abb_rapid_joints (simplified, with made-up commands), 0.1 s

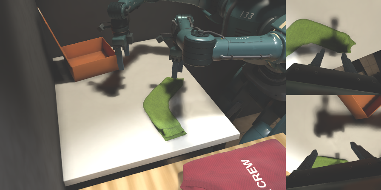R joints 95 39 -90 91 -85 94 -103, 501 -183 126, -1 0 -100, -42 -91 0, 107. L joints 97 -2 -97 107 88 -85 67, 306 -85 76, 13 3 -99, -67 -73 -11, 54. Torso joints 316. Base. Camera 686 856 715, -19 -78 -59, -96 28 -6
T_ROB_R: MoveAbsJ [95.3,38.6,-89.7,90.6,-85.4,93.9,-103.0], v10, fine, tool0;
T_ROB_R: g_MoveTo 107.2;
T_ROB_L: MoveAbsJ [97.3,-2.4,-96.9,107.3,88.5,-85.0,67.1], v10, fine, tool0;
T_ROB_L: g_MoveTo 54.1;
Set_torso [316.0];
Set_base [0.0,0.0,0.0];

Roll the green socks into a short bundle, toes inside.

T_ROB_R: MoveAbsJ [95.6,34.5,-89.3,79.4,-85.9,95.0,-114.5], v500, fine, tool0;
T_ROB_R: g_MoveTo 110.0;
T_ROB_L: MoveAbsJ [96.2,-11.5,-95.7,98.4,91.6,-86.4,59.2], v400, fine, tool0;
Set_torso [317.5];
Set_base [0.1,0.0,0.0];
